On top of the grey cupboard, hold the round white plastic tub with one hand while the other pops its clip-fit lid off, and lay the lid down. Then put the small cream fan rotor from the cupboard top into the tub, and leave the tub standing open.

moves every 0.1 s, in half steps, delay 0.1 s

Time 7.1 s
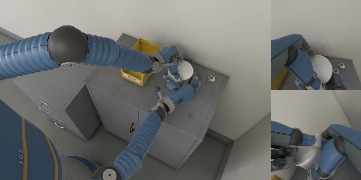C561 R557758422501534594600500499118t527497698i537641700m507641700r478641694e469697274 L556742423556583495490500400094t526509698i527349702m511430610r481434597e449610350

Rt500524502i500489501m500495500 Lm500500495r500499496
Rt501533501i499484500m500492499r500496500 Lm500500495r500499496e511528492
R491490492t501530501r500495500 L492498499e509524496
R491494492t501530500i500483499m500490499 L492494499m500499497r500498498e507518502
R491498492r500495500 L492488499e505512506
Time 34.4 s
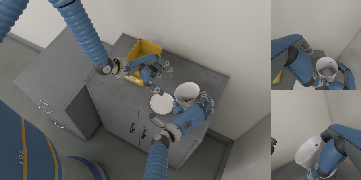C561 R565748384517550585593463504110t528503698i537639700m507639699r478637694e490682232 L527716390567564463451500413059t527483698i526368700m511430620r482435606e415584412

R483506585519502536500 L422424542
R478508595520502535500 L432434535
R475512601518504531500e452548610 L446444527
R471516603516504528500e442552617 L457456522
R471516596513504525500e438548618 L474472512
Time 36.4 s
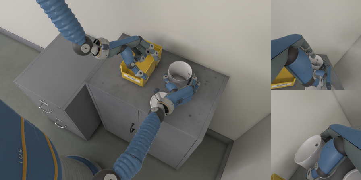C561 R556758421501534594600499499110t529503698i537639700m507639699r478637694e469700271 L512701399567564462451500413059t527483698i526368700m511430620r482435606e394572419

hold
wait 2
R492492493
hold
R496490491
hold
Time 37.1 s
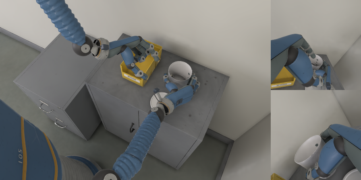C561 R556758421501534594600499499110t529503698i537639700m507640699r478637694e469700271 L512701399567564462451500413059t527483698i526368700m511430620r482435606e394572418

hold
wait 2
R494490492
hold
Rt501530500i499484500
hold
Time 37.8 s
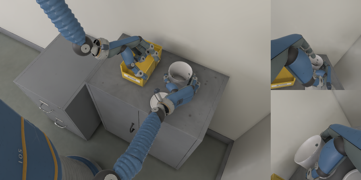C561 R557758421501534594600499499110t529503698i537639700m507640699r478637694e470700270 L512701399567564462451500413059t527483698i526368700m511430620r482435606e394572418

hold
Rt500518501i500490500m500495499r500497500
Rt500503500i500498500m500499500r500499500
Rt500499500i500501500m500501500r500501500
Rt500498500i500502500m500502500r500503500
Rt500498500i500503500m500504500r500504500
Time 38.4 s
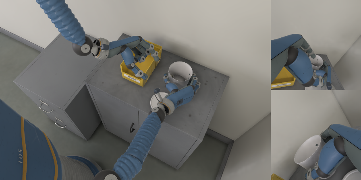C561 R557758421501534594600499499115t529500698i537641700m507641699r478638694e470700270 L512701399567564462451500413059t527483698i526368700m511430620r482435606e394572418

Rt499496500i500508500m500509500r500509500
Rt499491501i500519500m500517501r500518500
Rt498490500i500514500m500513500r500516500
Rt499497500r500510500
hold
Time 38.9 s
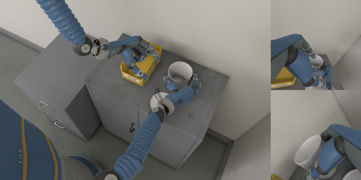C561 R557758421501534594600499499144t527488698i537659700m507658700r478657694e470700270 L512701399567564462451500413059t527483698i526368700m511430620r482435606e394572418

R493488488t499503500
R492488469
R493486443
R493480416
R491470397
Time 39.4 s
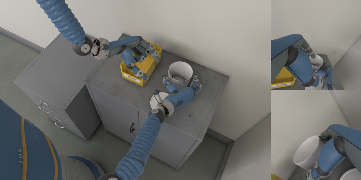C561 R557758415503535594600499498140t526492698i537658700m507658699r478659694e476698260 L512701399567564462451500413059t527483698i526368700m511430620r482435606e394572418

R486456386501496502500
R480448385
R474440390
R473438399e534464388
R475442412
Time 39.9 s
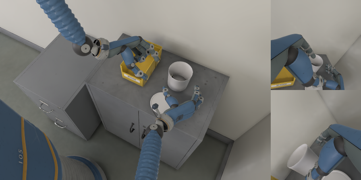C561 R554750391504535594600500496141t526492698i537658700m507658699r478659694e489687231 L512701399567564462451500413059t527483698i526368700m511430620r482435606e393572419

R477448425
R481456440
R486466453
R491478472
hold
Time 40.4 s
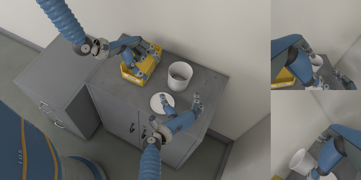C561 R550741377503535594600500497141t526492698i537658700m507658699r478659694e492680216 L512701399567564462451500413059t527483698i526368700m511430620r482435606e394572419

hold
hold
hold
hold
hold
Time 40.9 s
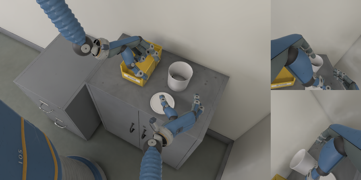C561 R550741377501534594600500499141t526492698i537658700m507658699r478659694e492681216 L512701399567564462451500413059t527483698i526368700m511430620r482435606e394572419

hold
R498496497
hold
hold
hold
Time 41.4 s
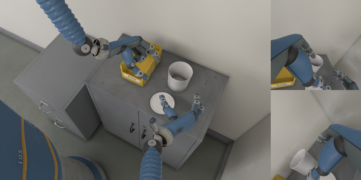C561 R549741377501534594600500499141t526492698i537658700m507658699r478659694e492681216 L512701399567564462451500413059t527483698i526368700m511430620r482435606e394572419

hold
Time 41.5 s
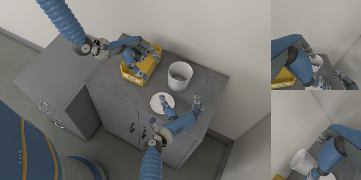C561 R549741377501534594600500499141t526492698i537658700m507658699r478659694e492681216 L512701399567564462451500413059t527483698i526368700m511430620r482435606e394572419

hold
R498496497
done
